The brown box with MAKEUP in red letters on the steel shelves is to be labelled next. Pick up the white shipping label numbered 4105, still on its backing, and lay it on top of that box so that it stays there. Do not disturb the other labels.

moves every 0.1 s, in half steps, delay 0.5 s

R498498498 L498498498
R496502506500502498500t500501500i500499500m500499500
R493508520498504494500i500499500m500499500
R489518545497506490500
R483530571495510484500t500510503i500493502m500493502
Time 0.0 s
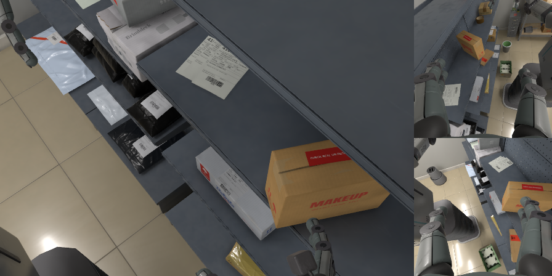C560 R516628280470564570593504536126t500425646i512574647m488574647e528665179 L444610364572555457439521424126t500575645i512426647m488426647e358659401

R480540589493512480500t500502500i500498500m500498500
R476542598494514476500t500503500i500499500m500499500
R476544600494514476500t500508502i500493502m500493502
R478542596494514476500t500500499i500499499m500499499
R478544596495514478500t500502499i500498499m500498499
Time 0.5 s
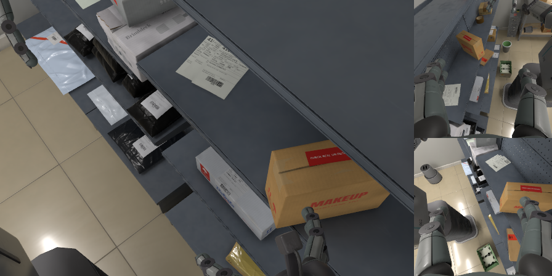C560 R514633289478568570595498532126t500428646i512572647m488572647e531665185 L444610364572555457439521424126t500575645i512426647m488426647e358659401

R478544596495514478500t500500498i500499498m500499498
R478544596492514476500i500498499m500498499
R480544595494514476500t500503500i500496500m500496500
R480544593495514478500t500503500i500495500m500495500
R480546593495514478500t500504500i500495500m500495500
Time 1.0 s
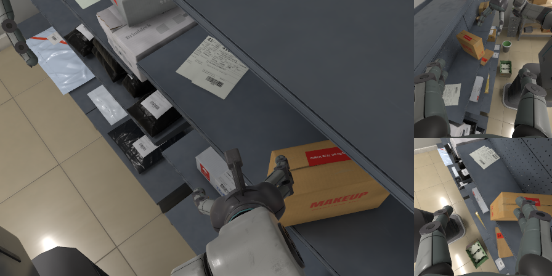C560 R509645316501575566596480521116t500433647i512566648m488566648e537663209 L444610365572555457439521424126t500575645i512426647m488426647e358659401

R480544593495514478500t500508500i500496500m500496500
R482544593495514480500t500508500i500495500m500495500
R482544593495514478500t500508500i500495500m500495500e464480595
R482544591495512478500t500506500i500495500m500495500
R486544589495512480500t500506500i500495500m500495500
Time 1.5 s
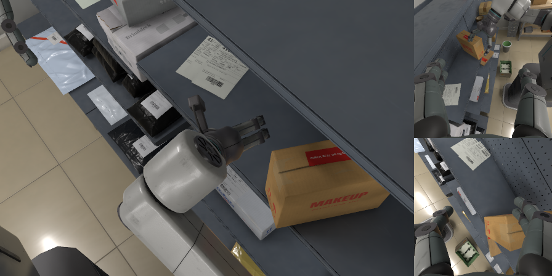C560 R504658343525576560592462511107t500437646i512561647m488561647e535661237 L444610365572555457439521424126t500575645i512426647m488426647e357659401

R488546589495512480500i500495500m500495500
R494548589495512480500t500505499i500495500m500495500
R500552586495512480500t500504499i500495500m500495500e437496574
R511556577497512482500t500505500i500495500m500495500e438498568
R527564570497512482500t500499500i500495500m500495500
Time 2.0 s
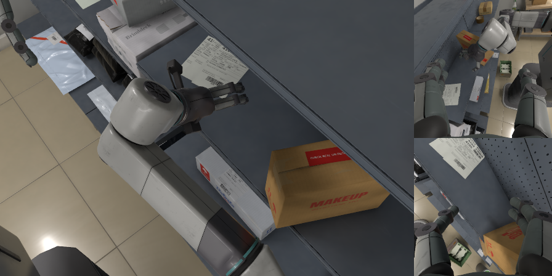C560 R500669366544573552584447504091t500447646i512555647m488555647e527657257 L444610365572555457439521424126t500575645i512426647m488426647e358659401

R538562556495508484500t500499500i500495500m500495500
R543554541497506488500t500501500i500495500m500495500
R536542526499506492500i500495500m500495500
R525528512500504496500t500503500
R512512505500500498500t500503500
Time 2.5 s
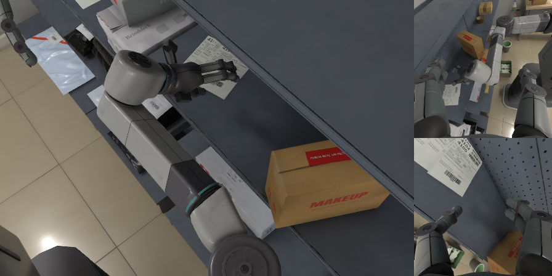C560 R502685391564565541572431497077t500454646i512547647m488547647e508657281 L444610365572555457439521424126t500575645i512426647m488426647e358659401

Rt500504500
R500498496500500500500t500506500i500495500m500495500
Rt500502500i500499500m500499500
hold
Ri500502500m500502500
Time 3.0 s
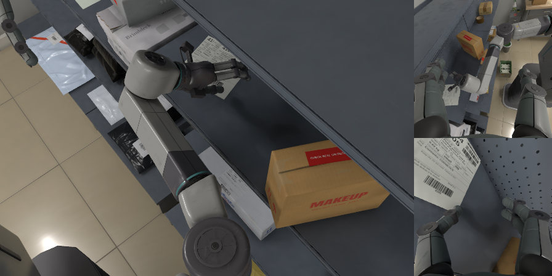C560 R509695399570561536567426495070t500455646i512542647m488542647e501661286 L444610365572555457439521424126t500575645i512426647m488426647e358659401

Rt500499500
R499494492
hold
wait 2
R500500496
R500504494
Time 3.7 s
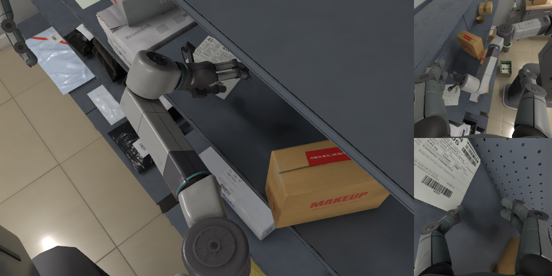C560 R510696399570561536567426496065t500459645i512540647m488540647e501661287 L444610365572555457439521424126t500575645i512426647m488426647e358659401

R499506492
R499506492
R499506492
R499506492
R499506492
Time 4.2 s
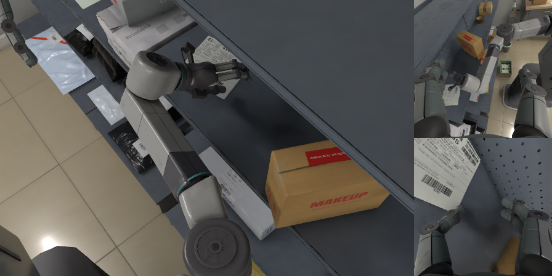C560 R510696398570561536567426496066t500458645i512541647m488541647e501661286 L444610365572555457439521424126t500575645i512426647m488426647e358659401

R500506494
R500504494e496494504
R500502496e496496502
R500500496
R500504496
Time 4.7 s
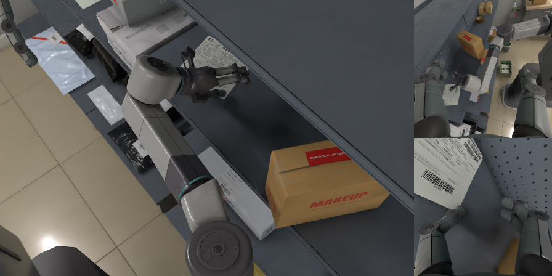C560 R510698397570561536567426496066t500458645i512541647m488541647e502663286 L444610365572555457439521424126t500575645i512426647m488426647e358659401

R500502496
R500502496
R500496496
Rt500498500
Rt500498500
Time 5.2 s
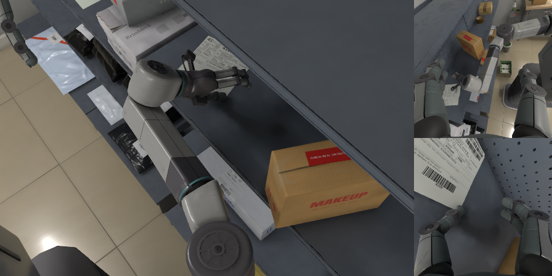C560 R510700397570561536567426496066t500458645i512541647m488541647e502663285 L444610365572555457439521424126t500575645i512426647m488426647e358659401

hold
hold
hold
hold
R497498492t500498500
R495498488
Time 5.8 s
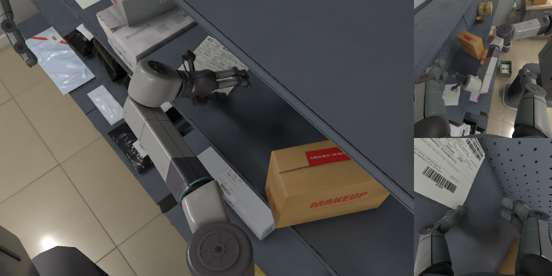C560 R510700397570561536567426496065t500458645i512541647m488541647e502663285 L444610365572555457439521424126t500575645i512426647m488426647e358659401

R493498482
R488498475
R486498467
R481498461
R479498455
R479500453
R479498453
R479498453
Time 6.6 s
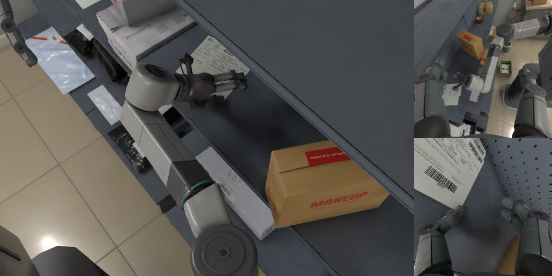C560 R508700393570561536567426496066t500458645i512541647m488541647e506664283 L444610365572555457439521424126t500575645i512426647m488426647e358659401

R481498455t500497501
R479498457
R486498469
R491500479
R495500488
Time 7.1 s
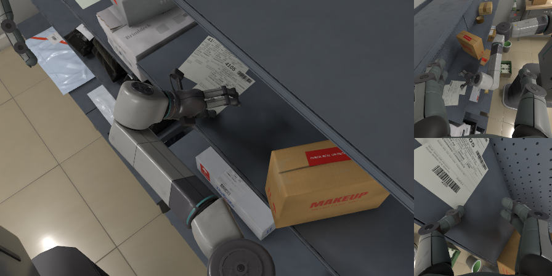C560 R502700382570561536567426496065t500459645i512541647m488541647e511666278 L444610365572555457439521424126t500575645i512426647m488426647e358659401

Rt500497500
hold
hold
R500490496t500496500
R500482496
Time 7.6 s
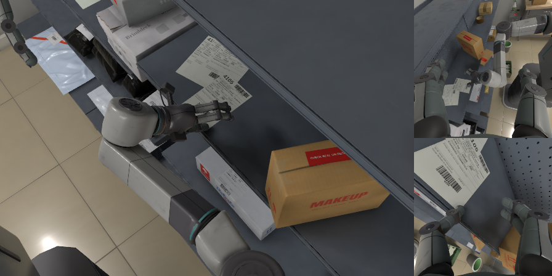C560 R498700374570561537567426496065t500459646i512541647m488541647e514667275 L444610365572555457439521424126t500575645i512426647m488426647e358659401

R500476498t500499500
R498476498t500502500
R482482505496496498500
R465490514492492499500e477488523
R451494523490488499500e470484530
R448498525488486497500
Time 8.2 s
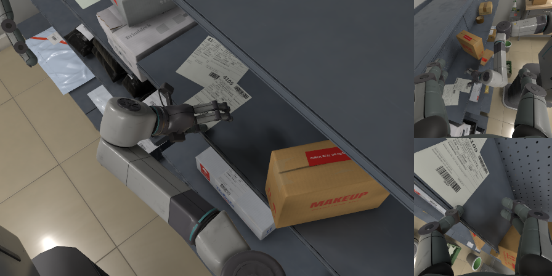C560 R498699374570561536567426496068t500456646i512541647m488541647e514667275 L444610365572555457439521424126t500575645i512426647m488426647e358659401

R449514523486484497500
R459534519484482497500
R479552513482480497500
R494562506482480497500e492514505
R504562506486482499500e496510504
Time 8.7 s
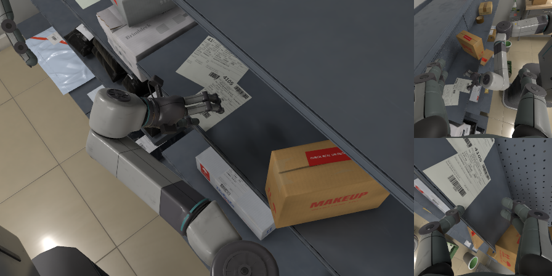C560 R491696378569563537566425505066t500457646i512541647m488541647e508663281 L444610365572555457439521424126t500575645i512426647m488426647e358659401

R509550509488486499500
R509532509492490499500
R507512508496494498500
R504502502498498500500
hold
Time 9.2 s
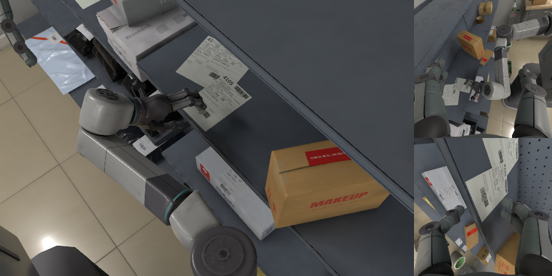C560 R483708383564567538561426528066t500457646i512541647m488541647e504666284 L444610365572555457439521424126t500575645i512426647m488426647e358659401

hold
hold
R500498496
R500500496
R500502496
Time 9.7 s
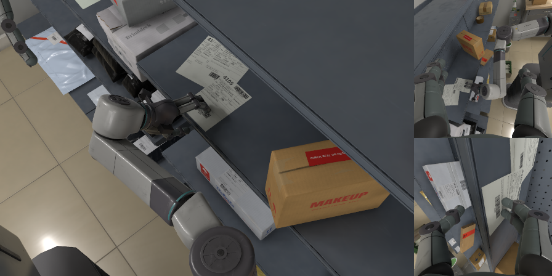C560 R485715386563568538558427536066t500457646i512541647m488541647e503667284 L444610365572555457439521424126t500575645i512426647m488426647e358659401

R500502496
hold
R500500496
R500502496
R500496496
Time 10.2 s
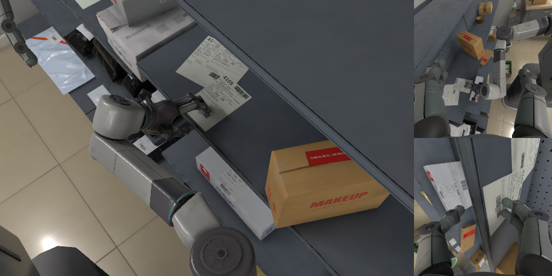C560 R485715386563568538558427535066t500457646i512541647m488541647e503667284 L444610365572555457439521424126t500575645i512426647m488426647e358659401

hold
hold
hold
hold
hold
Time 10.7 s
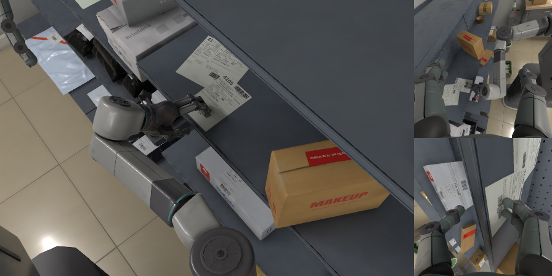C560 R485716386563568538558427535068t500457646i512542647m488542647e503668284 L444610365572555457439521424126t500575645i512426647m488426647e358659401

hold
R493498492
R487498487
R481498481
R479498479
R477498479
R477498479
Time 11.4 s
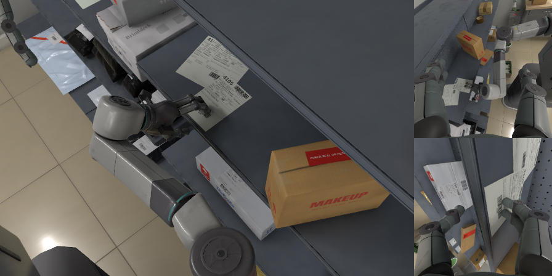C560 R485716386563568538558427535067t500457646i512541647m488541647e503668284 L444610365572555457439521424126t500575645i512426647m488426647e358659401

R481498481i500499500m500499500
R487498485
R493498490
hold
hold
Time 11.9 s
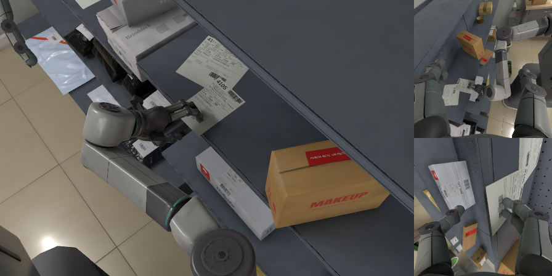C560 R479716381563568538558427535067t500457646i512542647m488542647e503669284 L444610365572555457439521424126t500575645i512426647m488426647e358659401

R502492498504498494500t500503500i500497500m500497500
R504488498507498488500t500501500i500499500m500499500
R502490496511498485500i500499500m500499500e498490502
R500494494513496483500t500504500i500496500m500496500e496492504
R497498492515496479500t500505500i500495500m500495500
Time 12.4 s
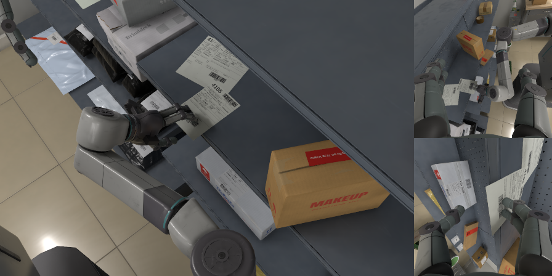C560 R478716379563568538558427535067t500457646i512542647m488542647e503669284 L444610365572555457439521424126t500575645i512426647m488426647e358660401

R497500490515496477500i500493500m500493500
R497500492515496477500t500505500
R497498492515498477500t500506500i500495500m500495500e487496511
R497498492517498477500i500495500m500495500e487494511
R497496492517496477500t500506500i500495500m500495500e487496511
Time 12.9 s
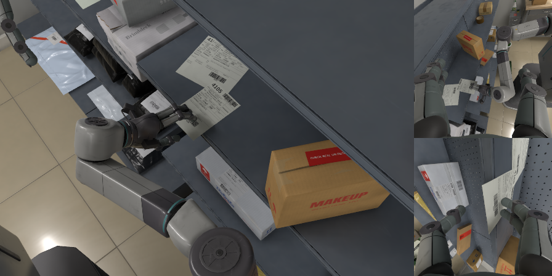C560 R478714379569556545548417530062t500460646i512539647m488539647e504668284 L444610365572555457439521424126t500575645i512426647m488426647e358659401

R500496494515496477500t500506500i500495500m500495500e489498509
R502496498513496479500t500506500i500495500m500495500
R504496500511498483500t500506500i500495500m500495500
R504492500509498487500t500506500i500495500m500495500
R502492498505498492500t500506500i500495500m500495500
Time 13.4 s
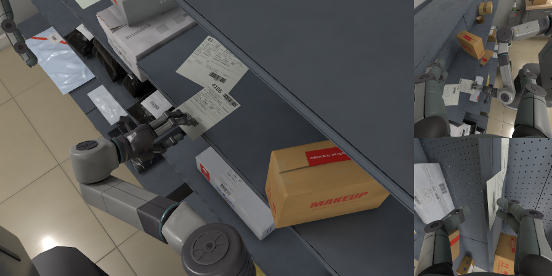C560 R478714378578533554528406518046t500468646i512531647m488531647e501667286 L444610365572555457439521424126t500575645i512426647m488426647e358659401

R502492496t500506500i500495500m500495500
R502490496t500506500i500495500m500495500
R500490498t500506500i500495500m500495500
R500490498i500495500m500495500
R500492498t500506500i500495500m500495500
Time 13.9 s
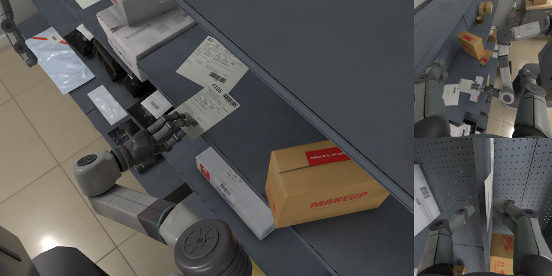C560 R479713379580515558512401509029t500478646i512524647m488523647e499667287 L444610365572555457439521424126t500575645i512426647m488426647e359660401

R502492498i500495500m500495500
Ri500495500m500495500
R500494496t500506500i500495500m500495500
Rt500506500i500495500m500495500
Rt500506500i500495500m500495500
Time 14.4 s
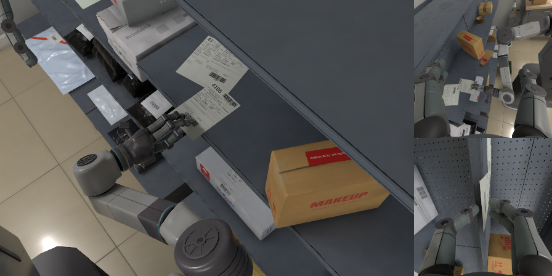C560 R479711379580514558511401509014t500486646i512517647m488516647e499666287 L444610365572555457439521424126t500575645i512426647m488426647e358660401

Rt500506500i500495500m500494500
Rt500505500i500494500m500494500
Ri500494499m500494499
Ri500493499m500492499
Rt500505497i500497498m500496498
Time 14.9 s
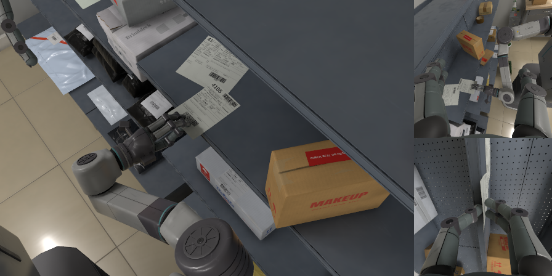C560 R479711379580514558511401509000t500493646i512510647m488510647e500666287 L444610365572555457439521424126t500575645i512426647m488426647e358660401

Ri500497498m500496498
Rt500506497i500496498
Ri500496499m500495498
hold
hold
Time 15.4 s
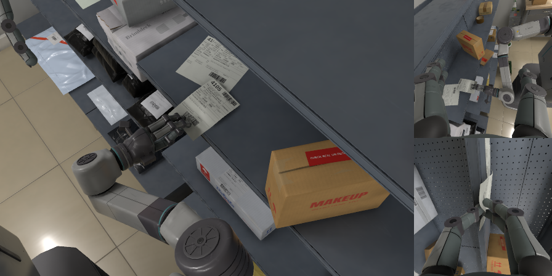C560 R479711379580514558511401509000t500494648i512507648m488507649e500666287 L444610365572555457439521424126t500575645i512426647m488426647e358660401

hold
hold
hold
hold
hold
